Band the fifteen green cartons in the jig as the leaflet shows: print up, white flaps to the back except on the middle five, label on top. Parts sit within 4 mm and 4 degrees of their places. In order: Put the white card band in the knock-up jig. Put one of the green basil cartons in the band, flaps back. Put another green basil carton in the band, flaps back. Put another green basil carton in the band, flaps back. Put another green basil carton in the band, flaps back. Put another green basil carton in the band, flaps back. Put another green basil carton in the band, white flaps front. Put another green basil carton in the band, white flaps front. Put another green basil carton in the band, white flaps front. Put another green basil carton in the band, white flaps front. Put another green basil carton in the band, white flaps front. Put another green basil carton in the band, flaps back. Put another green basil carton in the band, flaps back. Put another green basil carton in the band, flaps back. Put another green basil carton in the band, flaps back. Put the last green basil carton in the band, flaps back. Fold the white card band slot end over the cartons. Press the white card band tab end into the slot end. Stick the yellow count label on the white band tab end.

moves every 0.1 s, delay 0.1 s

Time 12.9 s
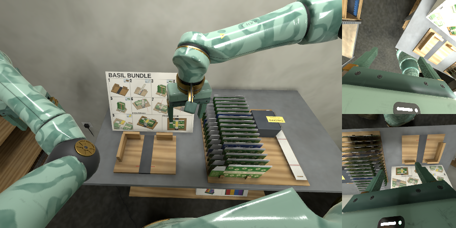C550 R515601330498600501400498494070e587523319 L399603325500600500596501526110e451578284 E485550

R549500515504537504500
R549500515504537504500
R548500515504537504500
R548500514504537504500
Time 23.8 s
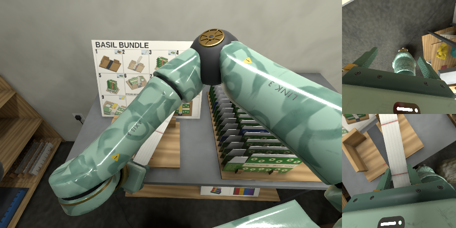C550 R477612295519587546592500462043e519538314 L342612252506600495554501584110e406575274 E485550

R501509499
R502519499499499500500
R503526499499497500500
R505529502499495500500
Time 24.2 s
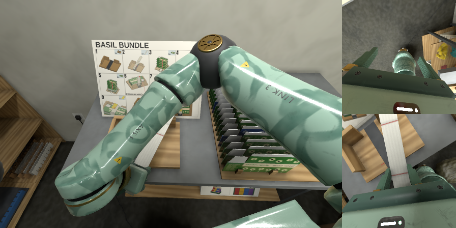C550 R478616295519587545593499462043e519541314 L342612252506600495554501584110e406575274 E485550

R509522511496491501500e516506508
R514512520492486502500e533495517
R517502524490484502500
R518495524488485502500
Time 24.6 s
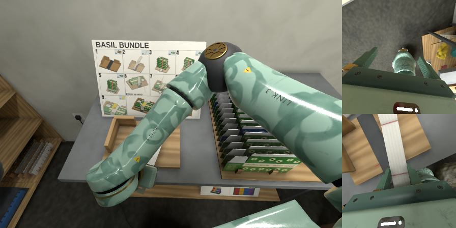C550 R482626299512590542597499476043e526544317 L342612252506600495554501584110e407575274 E485550

R514488523484488502500
R510484521480491502500
R507481518478494501500
R504480516477497501500
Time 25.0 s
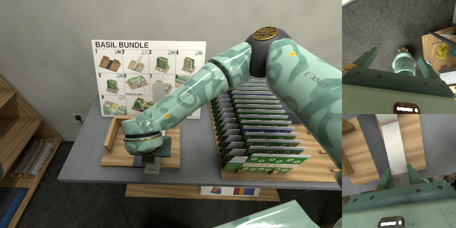C550 R488621309502598520600499495043e549541324 L342612252506600495554501584110e406575274 E485550

R502482512480499501500
R501486508485500501500
R500492504492500500500
R500498500498500500500
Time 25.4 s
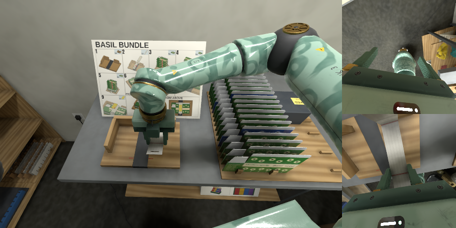C550 R489614315500600491600499498043e558540324 L342612252506600495554501584110e406575274 E485550

R498503494506500500500
R497508489512500500500
R495513485517500499500
R493515483520500499500
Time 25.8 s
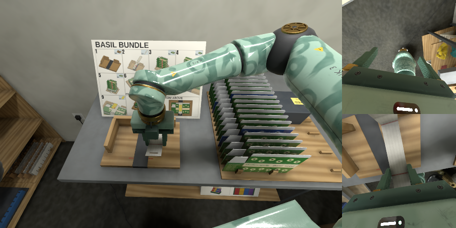C550 R488616312501600500600499498043e554540324 L342612252506600495554501584110e406575274 E485550

R487516485521500500500
R482516489520500500500
R478515495517500500500
R476512501514500500500
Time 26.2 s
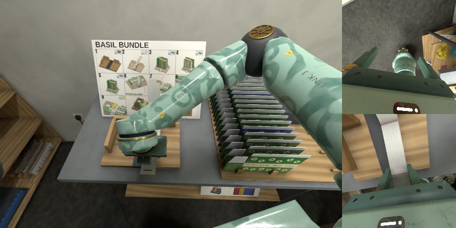C550 R482623307502595530600499498043e536541321 L342612252506600495554501584110e406575274 E485550

R481509506509500500500
R488506509504499500500
R495507511499499500500
R499509510496500501500
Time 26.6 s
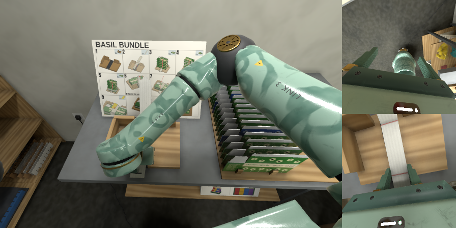C550 R475627309502591541600499498043e529543319 L342612252506600495554501584110e407575274 E485550

R501507506496500501500
R501504502498500500515
hold
hold
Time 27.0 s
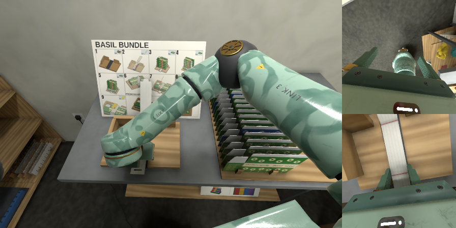C550 R474630312502593537600499498051e532545319 L342612252506600495554501584110e406575274 E485550

hold
hold
hold
hold
R504479504502494502500
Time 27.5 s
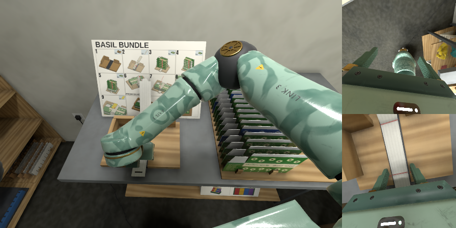C550 R474630312502593536600499498058e532546319 L342612252506600495554501584110e406575274 E485550

R509458510504487503500
R518448514505483504500
R527448516506480505500
R536455518506479506500
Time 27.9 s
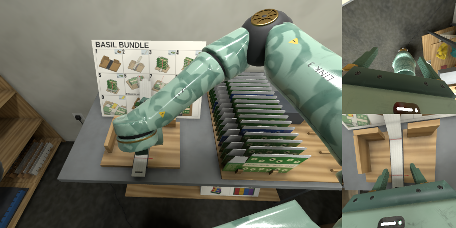C550 R481610318486590541597505522058e548530323 L342612252506600495554501584110e406575274 E485550

R545462518506478506460e582471495
R551470517506478505460e590480485
R553474517507478505460e597491472
R555478516506478505500e600500457
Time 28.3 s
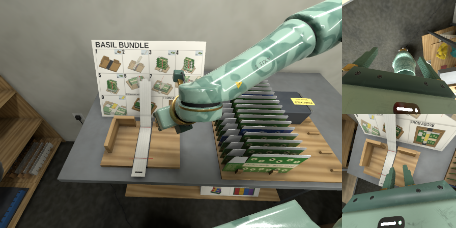C550 R502596325464584541584510554013e587522317 L342612252506600495554501584110e406575274 E485550

R555481514506478505500e593517444
R553485512505479505500e582530435
R552488512505481505500
R552491509505482505500
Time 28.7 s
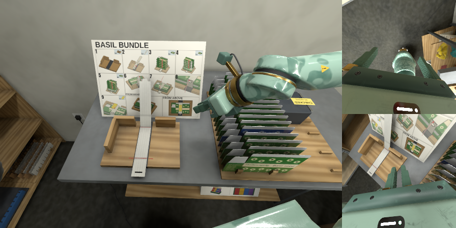C550 R523590330447578534565511576013e616528297 L342612252506600495554501584110e406575274 E485550

R550492505505482504500
R550494497504483504500
R552498484504483504500
R553501471504483504500
